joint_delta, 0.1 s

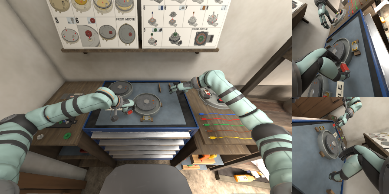R joints 41 49 -25 91 117 -77 -46, 519 -186 122, 34 20 -92, -1 98 21, 54, tips 13 6 104, 17 72 105, 4 72 105. L joints 49 52 -53 124 74 -77 43, 409 92 84, 8 5 -100, -60 80 -1, 19, tips 13 -17 104, 12 -60 105, 5 -38 53. Torso joints 370. Base. Head 0 45. Camera 86 0 542, 69 0 -73, 0 -100 0

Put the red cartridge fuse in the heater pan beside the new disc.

R500500500500500500500501t500500500i500500500m500500500 L521457487463541535409485t502477493i504524492m500500500 B500500500
